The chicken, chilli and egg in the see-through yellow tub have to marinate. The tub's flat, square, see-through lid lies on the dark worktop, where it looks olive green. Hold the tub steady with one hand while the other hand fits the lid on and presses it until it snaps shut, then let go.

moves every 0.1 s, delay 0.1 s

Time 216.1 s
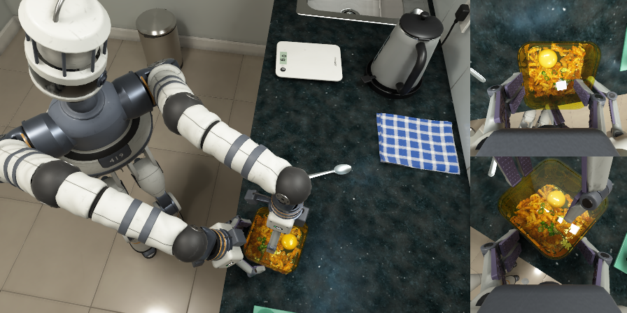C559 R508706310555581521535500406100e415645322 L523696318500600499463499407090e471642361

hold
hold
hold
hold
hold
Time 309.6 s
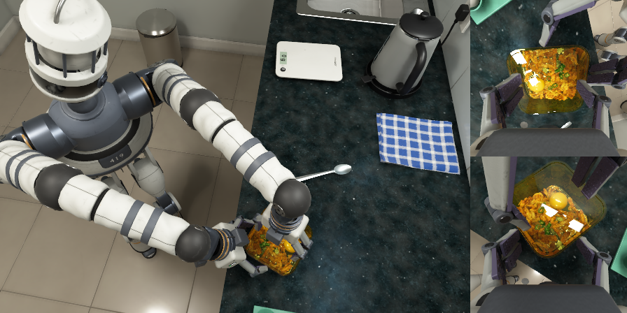C559 R509705310555581521535500406099e416647322 L524698312501600499418501557099e480643365

hold
hold
hold
hold
hold
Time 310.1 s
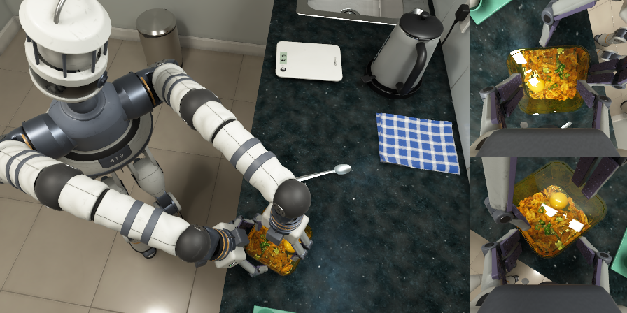C559 R509705310555581521535500406099e416647322 L524698312501600499418501557099e480643365

hold
hold
hold
hold
hold
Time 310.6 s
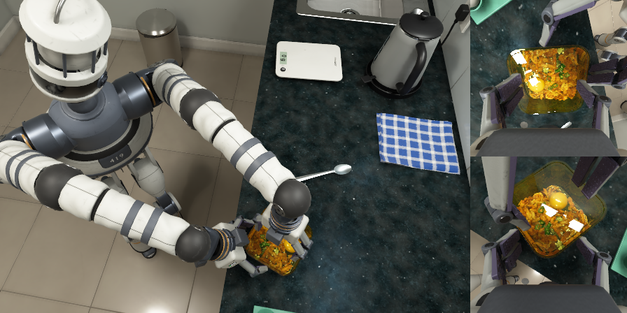C559 R509705310555581521535500406099e416647322 L524698312501600499418502557099e480643365

hold
hold
hold
hold
hold
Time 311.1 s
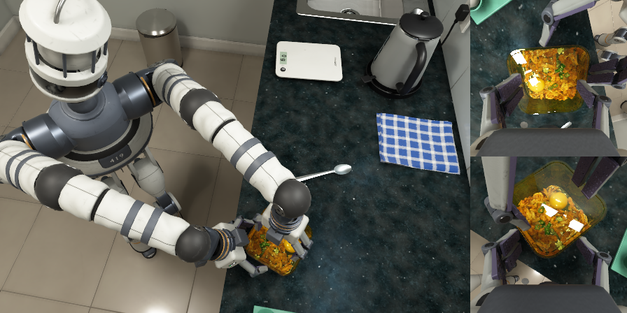C559 R509705310555581521535500406099e416647322 L524698312501600499418501557099e480643365

hold
hold
hold
hold
hold
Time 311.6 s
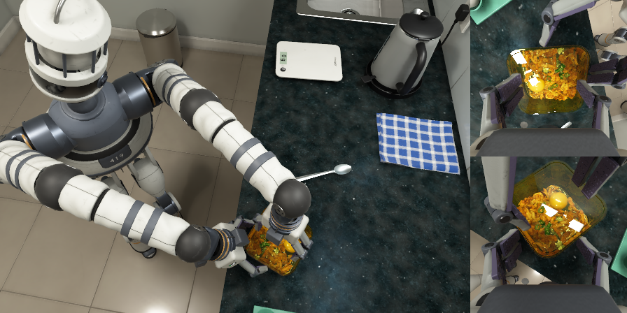C559 R509705310555581521535500406099e416647322 L524698312501600499418501557099e480643365

hold
hold
hold
hold
hold
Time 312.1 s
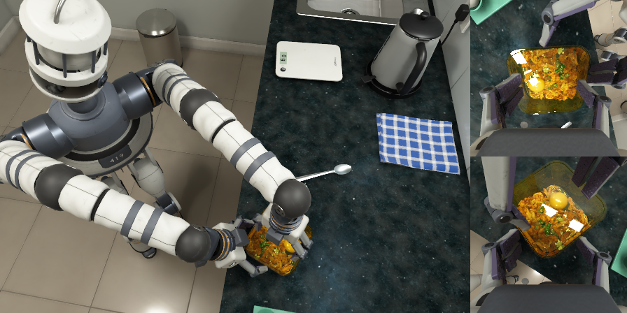C559 R509705310555581521535500406099e416647322 L524698312501600499418501557099e480643365

hold
hold
hold
hold
hold
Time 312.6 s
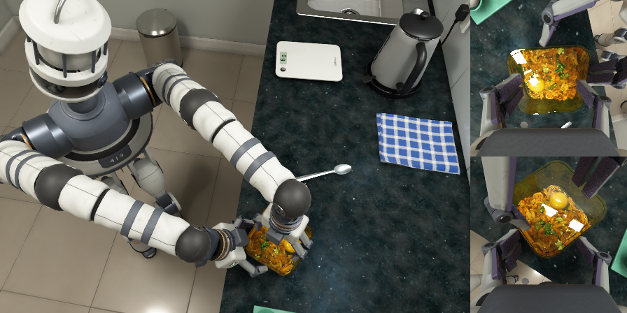C559 R509705310555581521535500406099e416647322 L524698312501600499418501557099e480643365

hold
hold
hold
hold
hold
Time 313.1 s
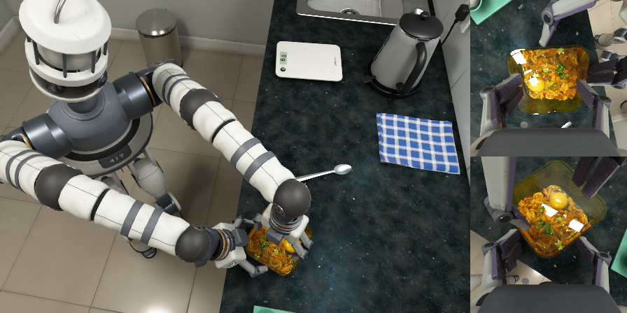C559 R509705310555581521535500406099e416647322 L524698312501600499418501557099e480643365

hold
hold
hold
hold
hold
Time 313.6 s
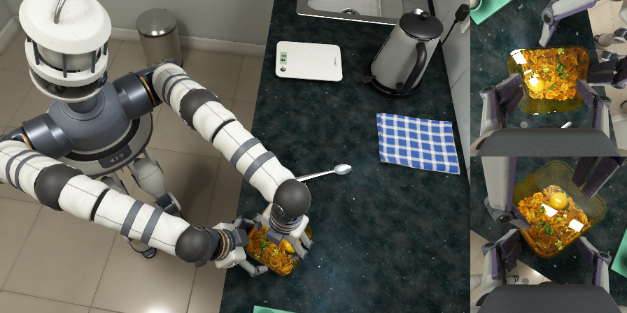C559 R509705310555581521535500406099e416647322 L524698312501600499418501557099e480643365

hold
hold
hold
hold
hold
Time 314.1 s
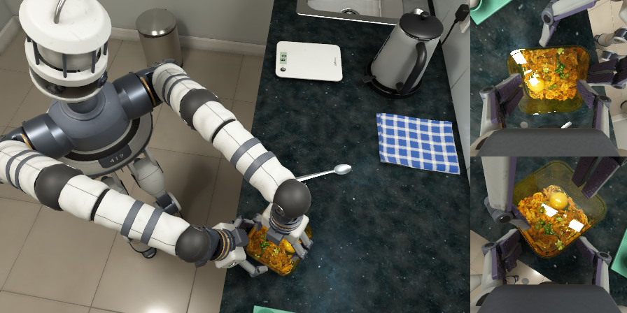C559 R509705310555581521535500406099e416647322 L524698312501600499418501557099e480643365

hold
hold
hold
hold
hold
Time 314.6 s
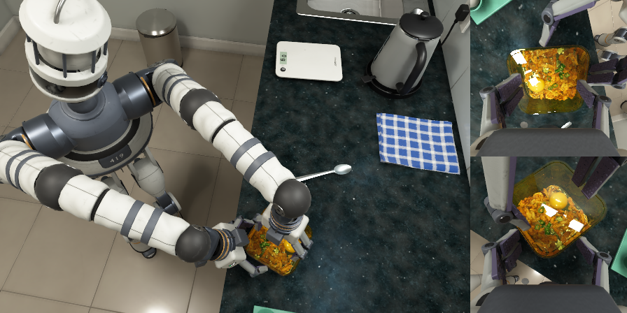C559 R509705310555581521535500406099e416647322 L524698312501600499418501557099e480643365

hold
hold
hold
hold
hold
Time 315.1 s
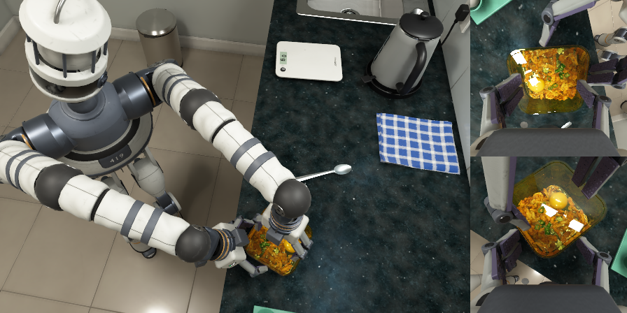C559 R509705310555581521535500406099e416647322 L524698312501600499418501557099e480643365

hold
hold
hold
hold
hold
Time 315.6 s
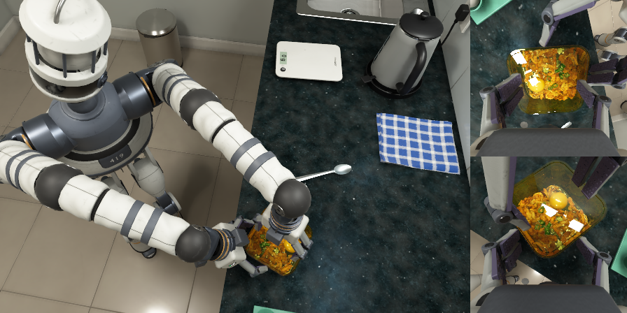C559 R509705310555581521535500406099e416647322 L524698312501600499418501557099e480643365

hold
hold
hold
hold
hold
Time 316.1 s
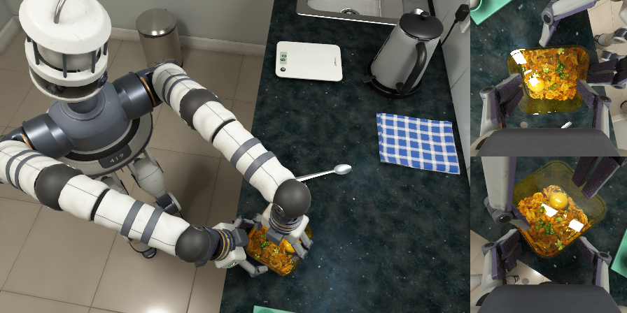C559 R509705310555581521535500406099e416647322 L524698312501600499418501557099e480643365

hold
hold
hold
hold
hold
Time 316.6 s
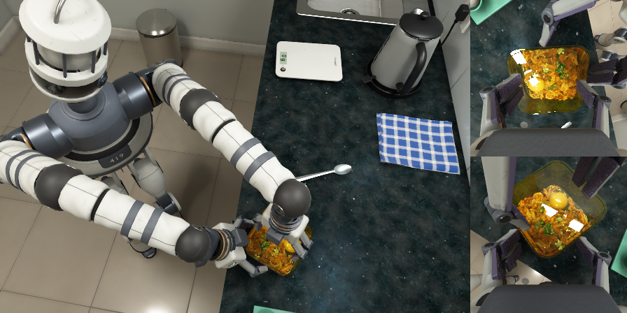C559 R509705310555581521535500406099e416647322 L524698312501600499418501557099e480643365

hold
hold
hold
hold
hold
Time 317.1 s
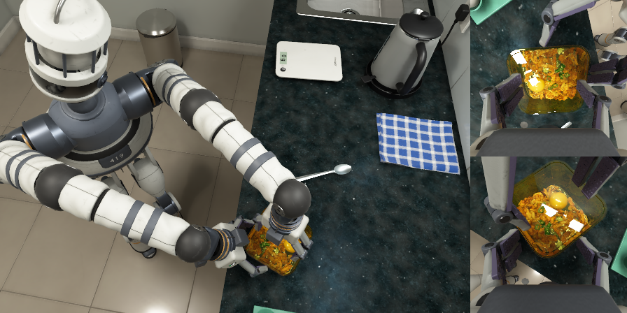C559 R509705310555581521535500406099e416647322 L524698312501600499418501557099e480643365

hold
hold
hold
hold
hold
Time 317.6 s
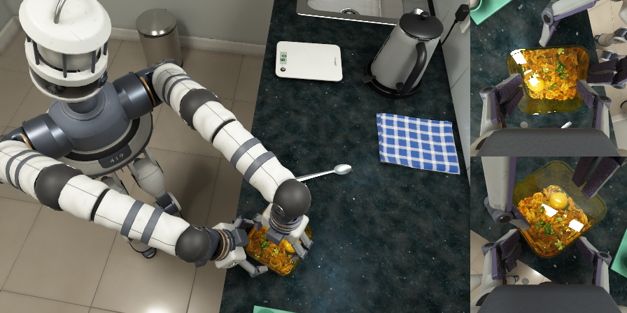C559 R509705310555581521535500406099e416647322 L524698312501600499418501557099e480643365

hold
hold
hold
hold
hold
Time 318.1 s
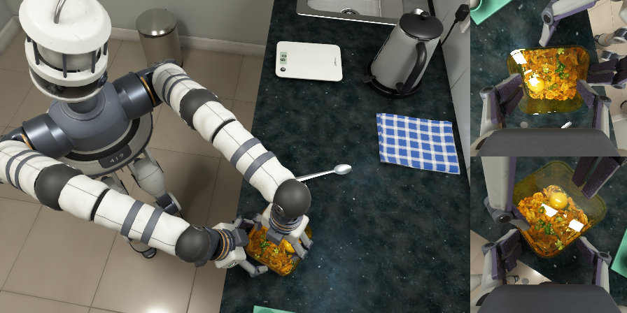C559 R509705310555581521535500406099e416647322 L524698312501600499418501557099e480643365

L501503500501500501503
hold
L502503499
hold
L501501499
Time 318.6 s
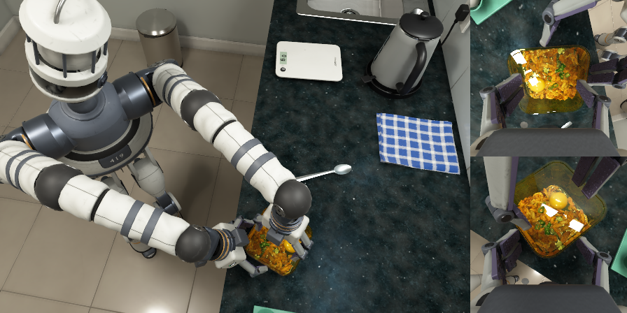C559 R509705310555581521535500406099e416647322 L524698312501600500418501557101e481644364

L502493499
L504487498
L504489498
hold
L500501500
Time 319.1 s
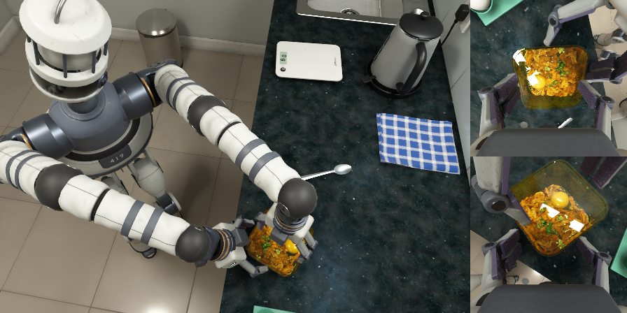C559 R509705310555581521535500406099e416647322 L525694311501600500418500557103e484648364

hold
hold
hold
hold
hold
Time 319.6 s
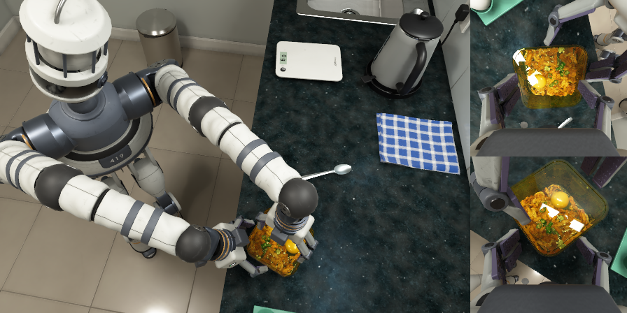C559 R509705310555581521535500406099e416647322 L525694312500600500418500557103e484648364

hold
R501501500 L502498499499500499460
R501501499 L505496497497499496460
L511496493494499492460
R501500499 L517497490493498489500
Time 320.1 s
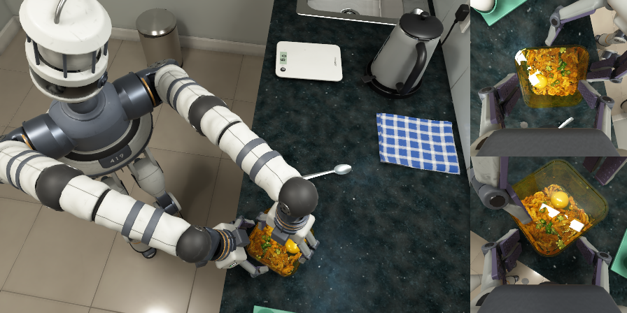C559 R510705310555581521535500406099e416648321 L527693311504600497418505557100e482645365

L522499488492498488460
L523502488492498489460
R501500500 L515504491495499492460
R501500499 L506504496498499496460
R501500499 L501505499499500499478
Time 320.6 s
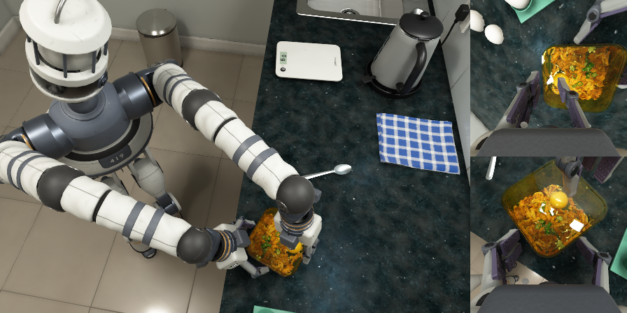C559 R510705309555581521535500406099e416649322 L535694306520597487419524553016e480643365

L501506500
L501506500
L500505500
R501501499 L500508500
L500510499
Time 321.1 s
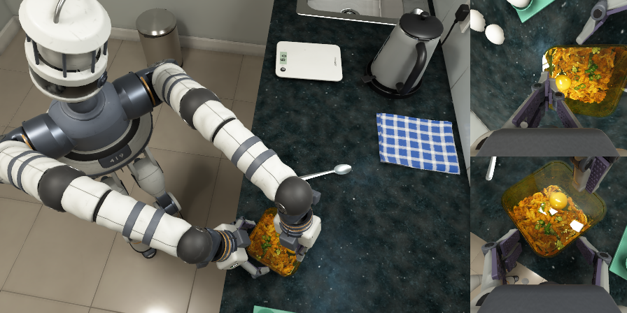C559 R510705309555581521535500406099e417649322 L535695306521597486419525553000e479642365

L500512499
L500515499
R502500499 L500517499
L500519499
hold
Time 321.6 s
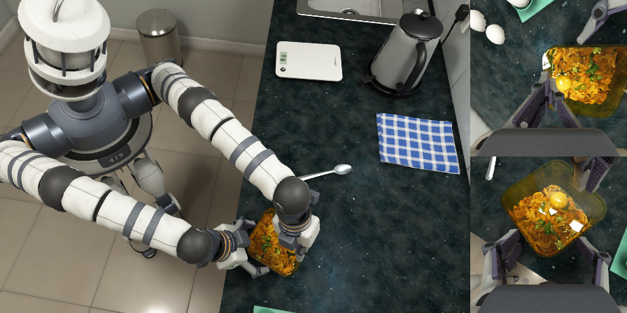C559 R510705309555581521535500406099e417650322 L535696306522596485419527552000e479642365

hold
L501519499
R502499498
hold
hold
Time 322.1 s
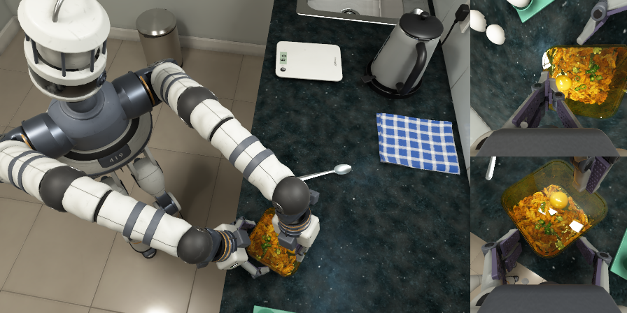C559 R510706309555581521535500406099e417650321 L535696306522596485419527553000e479642365

hold
L501520499
R503499499 L502521499
R504499499 L502522499
hold
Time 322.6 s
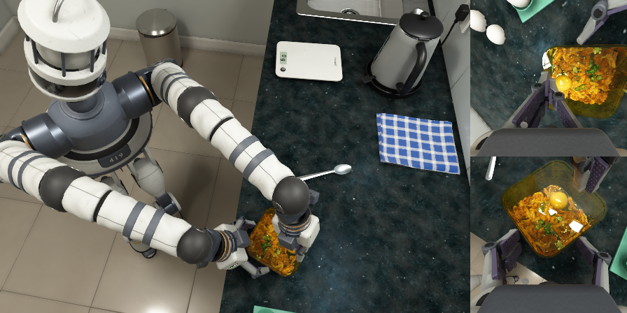C559 R510705309555581521535500406099e417650322 L535696306522596485419527553000e479642365

R504500499 L503523499
hold
hold
hold
hold
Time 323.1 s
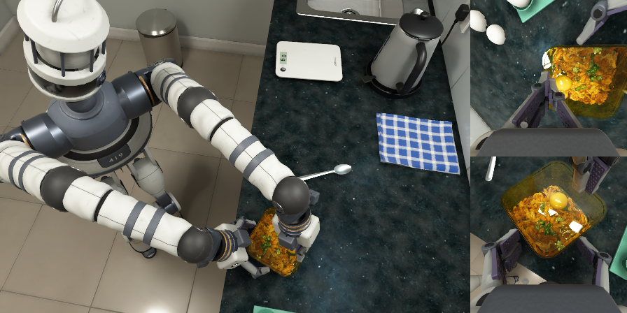C559 R510705309555581520535500406099e417651322 L535696306522596485419527553000e479642365

hold
hold
hold
hold
hold
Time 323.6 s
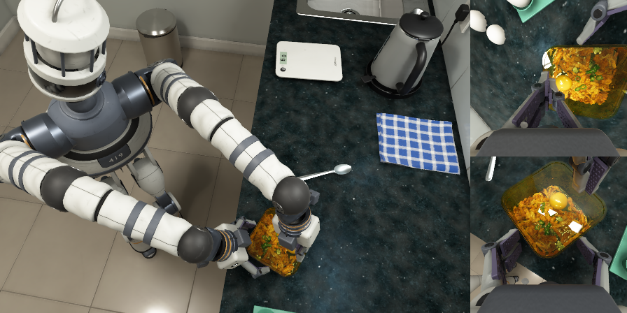C559 R510705309555581520535500406099e417651322 L536696306522596485419527553000e479642365

hold
hold
hold
hold
hold
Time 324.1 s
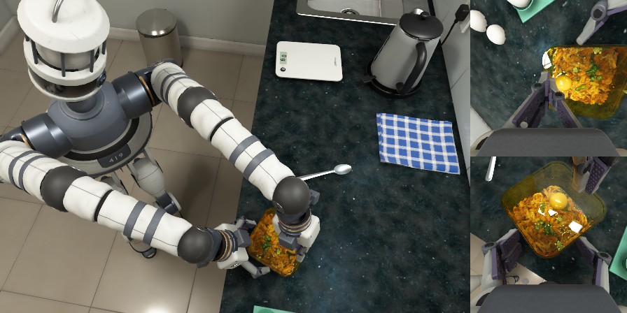C559 R511705309555581520535500406099e417651322 L536696306522596485419527553000e479642365

L502523499
hold
hold
hold
hold
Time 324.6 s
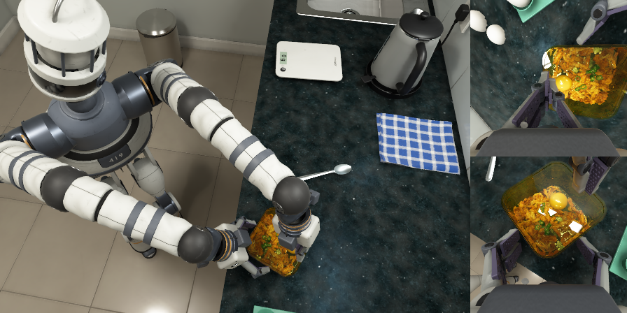C559 R511705309555581520535500406099e417651322 L536696306522596485419527553000e479642365

hold
hold
hold
hold
hold
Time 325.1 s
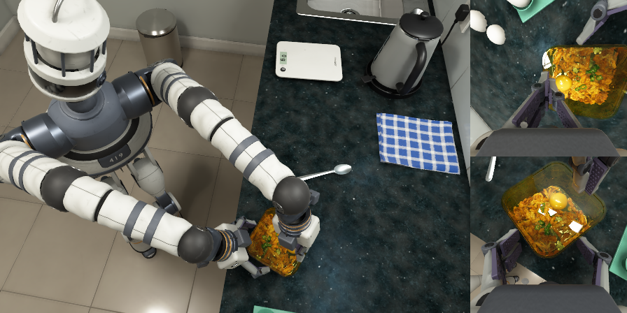C559 R511705309555581520535500406099e417651322 L536696306522596485419527553000e479642365

hold
hold
hold
hold
hold
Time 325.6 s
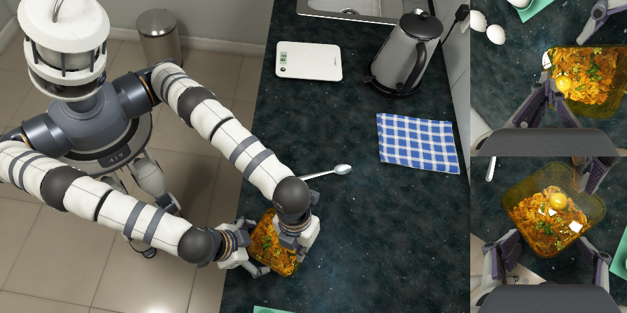C559 R511705309555581520535500406099e417651322 L536696306522596485419527553000e479642365

hold
hold
hold
hold
hold
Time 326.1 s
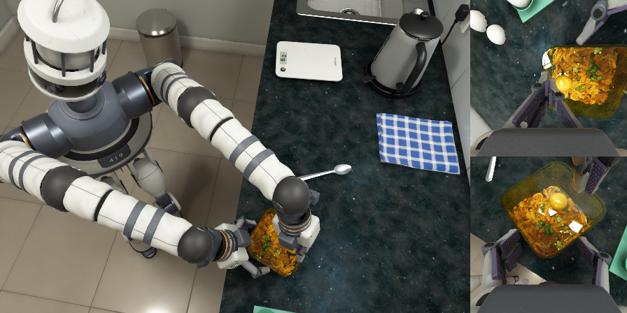C559 R511705309555581520535500406099e417651322 L536696306522596485419527553000e479642365

hold
hold
hold
hold
hold
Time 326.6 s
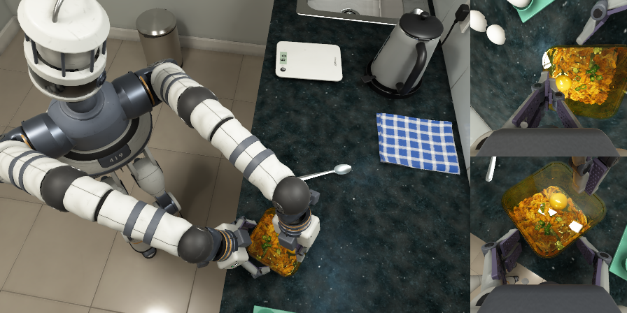C559 R511705309555581520535500406099e417650322 L536696306522596485419527553000e479642365

hold
hold
hold
hold
hold
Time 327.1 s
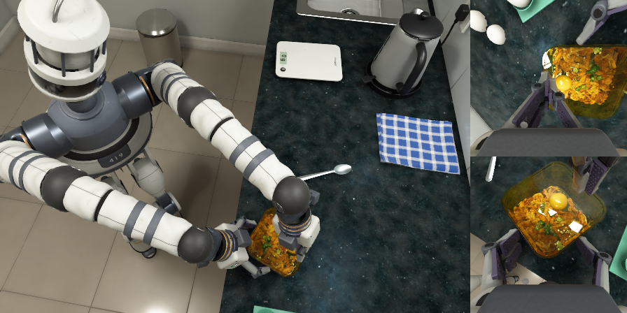C559 R511705309555581520535500406099e417650322 L536696306523596485419527553000e479642365

hold
hold
hold
hold
hold
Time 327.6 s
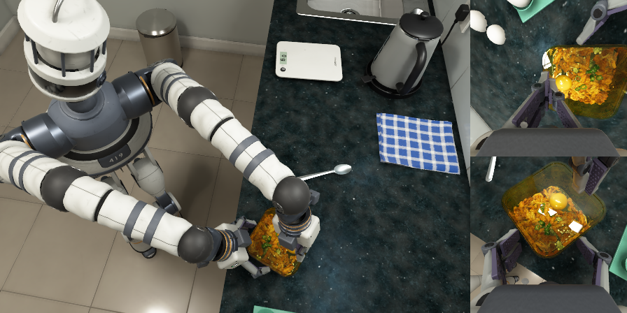C559 R511705309555581520535500406099e417650322 L536696306523596485419527553000e479642365

hold
hold
hold
hold
hold
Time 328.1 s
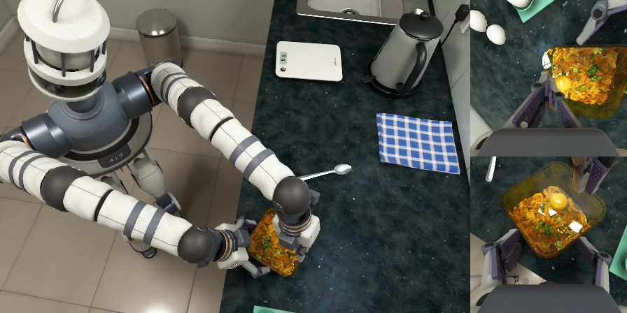C559 R511705309555581520535500406099e417650322 L536696306523596485419527553000e479642365

hold
hold
hold
hold
hold
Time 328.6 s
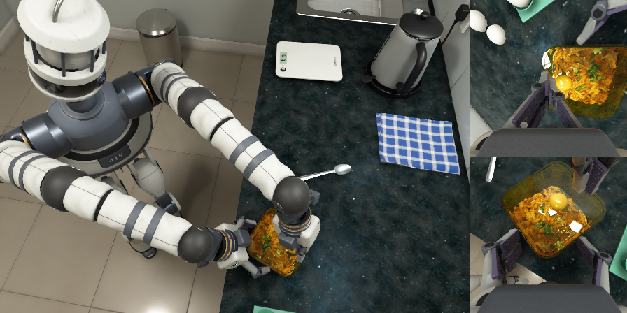C559 R511705309555581520535500406099e417650322 L536696306523596485419527553000e479642365

hold
hold
hold
hold
hold
